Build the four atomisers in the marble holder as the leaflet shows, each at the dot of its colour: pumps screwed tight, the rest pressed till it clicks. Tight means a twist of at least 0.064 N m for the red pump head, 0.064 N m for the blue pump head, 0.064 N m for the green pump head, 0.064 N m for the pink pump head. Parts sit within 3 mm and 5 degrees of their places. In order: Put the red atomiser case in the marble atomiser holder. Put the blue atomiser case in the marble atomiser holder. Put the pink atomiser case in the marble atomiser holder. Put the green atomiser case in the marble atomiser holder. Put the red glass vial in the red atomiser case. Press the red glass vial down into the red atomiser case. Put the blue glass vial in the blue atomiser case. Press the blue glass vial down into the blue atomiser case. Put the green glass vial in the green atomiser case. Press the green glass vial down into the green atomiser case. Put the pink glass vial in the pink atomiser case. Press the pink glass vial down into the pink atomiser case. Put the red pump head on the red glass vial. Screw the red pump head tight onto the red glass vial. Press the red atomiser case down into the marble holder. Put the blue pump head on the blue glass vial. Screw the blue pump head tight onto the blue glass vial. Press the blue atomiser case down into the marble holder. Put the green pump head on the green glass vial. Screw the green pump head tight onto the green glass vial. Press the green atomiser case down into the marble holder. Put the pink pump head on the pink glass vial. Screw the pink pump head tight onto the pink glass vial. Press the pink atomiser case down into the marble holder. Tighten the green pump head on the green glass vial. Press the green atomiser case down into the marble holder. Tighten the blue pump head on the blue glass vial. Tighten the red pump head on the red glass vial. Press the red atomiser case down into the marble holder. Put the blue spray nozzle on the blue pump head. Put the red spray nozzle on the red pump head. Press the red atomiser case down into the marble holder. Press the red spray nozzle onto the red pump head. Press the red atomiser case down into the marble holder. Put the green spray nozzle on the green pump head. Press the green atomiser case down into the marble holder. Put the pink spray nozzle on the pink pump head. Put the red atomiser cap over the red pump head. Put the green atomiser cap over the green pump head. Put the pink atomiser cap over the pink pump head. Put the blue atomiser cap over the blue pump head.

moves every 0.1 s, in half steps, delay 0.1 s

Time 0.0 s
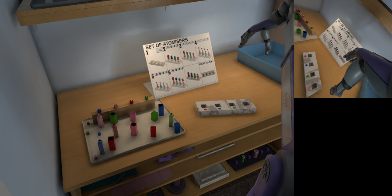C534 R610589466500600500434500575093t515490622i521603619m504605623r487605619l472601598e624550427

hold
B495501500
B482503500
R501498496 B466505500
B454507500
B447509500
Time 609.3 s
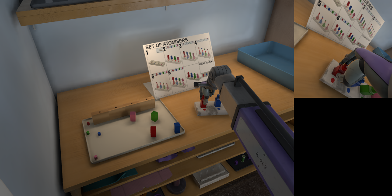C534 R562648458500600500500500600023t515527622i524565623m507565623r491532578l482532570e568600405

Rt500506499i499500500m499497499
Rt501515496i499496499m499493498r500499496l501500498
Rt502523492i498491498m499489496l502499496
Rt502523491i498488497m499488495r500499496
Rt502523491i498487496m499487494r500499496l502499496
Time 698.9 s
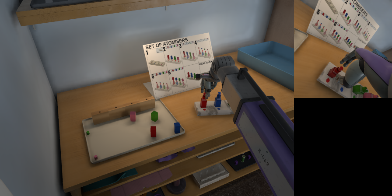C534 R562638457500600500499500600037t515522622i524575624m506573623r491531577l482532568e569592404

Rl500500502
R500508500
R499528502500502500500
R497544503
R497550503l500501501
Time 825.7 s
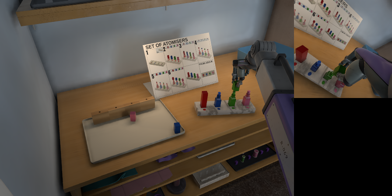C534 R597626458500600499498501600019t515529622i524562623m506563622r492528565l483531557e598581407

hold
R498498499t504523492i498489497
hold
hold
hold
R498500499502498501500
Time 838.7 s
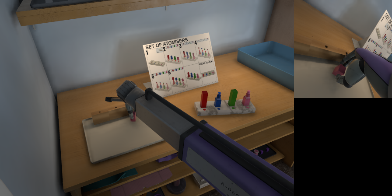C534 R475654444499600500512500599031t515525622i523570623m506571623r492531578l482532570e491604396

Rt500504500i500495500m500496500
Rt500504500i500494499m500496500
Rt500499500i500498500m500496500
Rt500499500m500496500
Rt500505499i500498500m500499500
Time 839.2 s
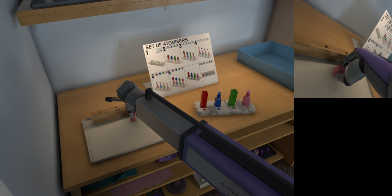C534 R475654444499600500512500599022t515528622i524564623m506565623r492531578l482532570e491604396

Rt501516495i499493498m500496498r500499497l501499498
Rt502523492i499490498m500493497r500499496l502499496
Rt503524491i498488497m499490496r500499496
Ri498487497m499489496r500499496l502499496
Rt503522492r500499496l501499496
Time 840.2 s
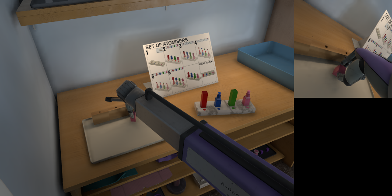C534 R475654444499600500512500599019t514530622i524563623m506564623r492529569l484530560e491604396

R502452499r500499496l500501498
R511422499500498500500
R523404500
R551404504500498500500r500501498
R579416507500498500500
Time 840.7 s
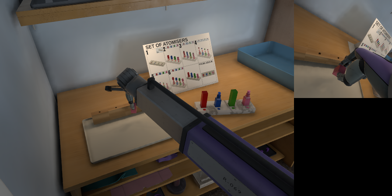C534 R477639444499600500511500599019t514530622i524563623m506564623r492528566l483531557e493594396

R602432509500496500500
R610446509t504523491r500501497
R614458509500498500500
R616464509500498500500
R620470510501496498500
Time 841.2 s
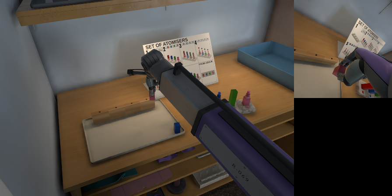C534 R499625446499600500509500600019t515530622i524563623m506564623r492529564l483531557e513581397

R620476510
R622482511501498498500
R620486510498498499500
R620488510
R622490511500496500500
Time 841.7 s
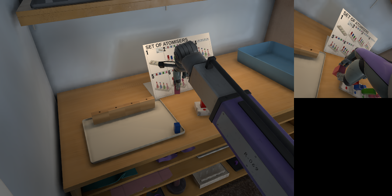C534 R527620449500600500506500600019t515530622i524563623m506564623r493529564l483531557e538577399

R622494511
R622498511501498498500
R621500508501498498500
R621498508501498498500
R622498509501496498500
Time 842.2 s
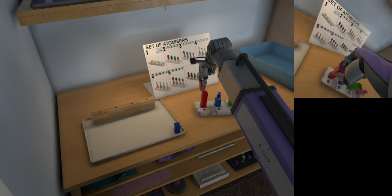C534 R559619453500600500503500600019t515530622i524563623m506564623r493529564l483531557e563576401

R622498511
R620500510
R618500510500498500500
R620502510
R618504510500496500500
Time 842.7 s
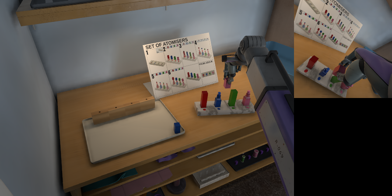C534 R588619456500600500501500600019t515530622i524563623m506564623r493529564l483531557e587576403

R614512510
R608520509501498498500
R581526507501498498500
R551528503
R523518500
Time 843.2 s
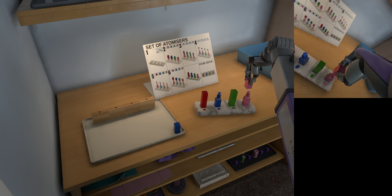C534 R612623458500600500499500600019t515530622i524563623m506564623r493529564l483531557e610579407

R509508498
hold
hold
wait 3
R496498499
hold
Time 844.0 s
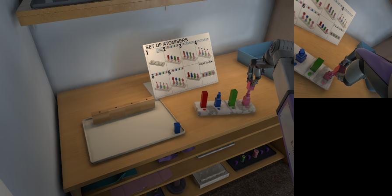C534 R615626458500600500498500600019t515530622i524563623m506564623r493529564l483531557e612581407

hold
hold
hold
R501502498501504502500
R502504499501506504500
R502508499501506502500
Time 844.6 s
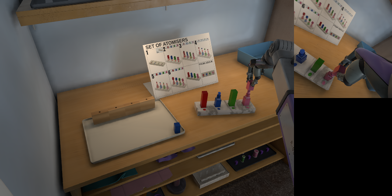C534 R614626458500600500499500600019t515530622i524563623m506564623r493529564l483531557e612581407

R500508500
R498510499
R498510499
R501512498
R501512498
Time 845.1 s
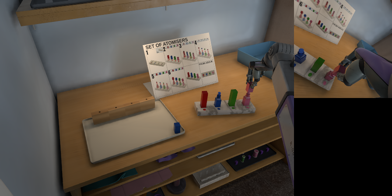C534 R614629459499600501502499600019t515530622i524563623m506564623r493529564l483531557e612584406

R501512498
R498510499
R498510499
R498512499
R501512498
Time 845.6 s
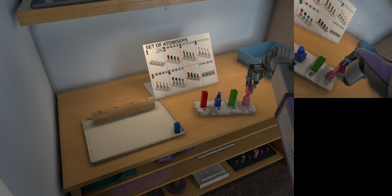C534 R614632459499600501502499600019t515530622i524563623m506564623r493529564l483531557e612586406

R501510498
R500510500
R498510499
R498512499
R501512498
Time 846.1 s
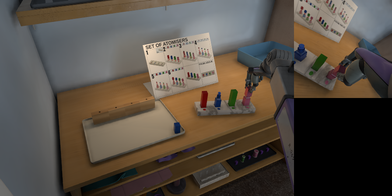C534 R614635459499600501502499600019t515530622i524563623m506564623r493529564l483531557e612589406

R501512498
R501508498
R498506499
hold
R500502500
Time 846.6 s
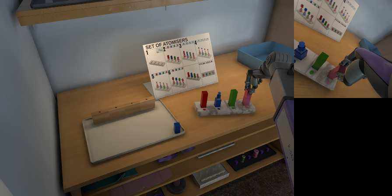C534 R614638458499600501502499600019t515530622i524563623m506564623r493529564l483531557e612591406

R500498500
hold
hold
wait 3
R501500498
R501502498
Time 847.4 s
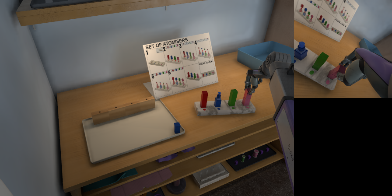C534 R614637459499600501502499600019t515530622i524563623m506564623r493529564l483531557e612591406

R501504498
R498506499
R498508499t503522492m500489495
R500510500
hold
R500512500
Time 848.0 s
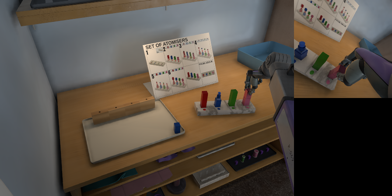C534 R614638458499600501502499600018t515530622i524563623m507563622r493529564l483531557e612592406

R500512500
R500514500
R500500500
hold
hold
hold
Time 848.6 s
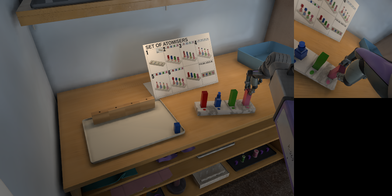C534 R614638458499600501502499600019t515530622i524563623m507563622r493529564l483531557e612592406

hold
hold
R501498498
R501496498
hold
R500496500
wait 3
Rt501512496i499494498m499495498r500500499
Rt500499500i500499500m500499500r500500499l500500499
Ri500501500m500501500r499500500l499500500
Rr499500500l500500501
Rt500500499i500501500m500501500r500500501l500500501
Ri500501500m500501500r501500500l501500500
Rt500496500i500506500m500505500l501500501
Rt500493500i500510500m500508500r499501505l500500506
Rt500495500i500508500r499501506l500499507
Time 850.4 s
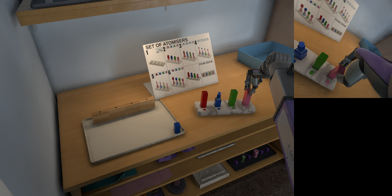C534 R614637459499600501502499600024t515526622i524565623m507566622r493529565l483531557e612591406

Rt500498500l500501507
Rr500500506l500500503
Rr499500505l500501502
R499488498r499500505l500501502
R499468498r499502504l500501506
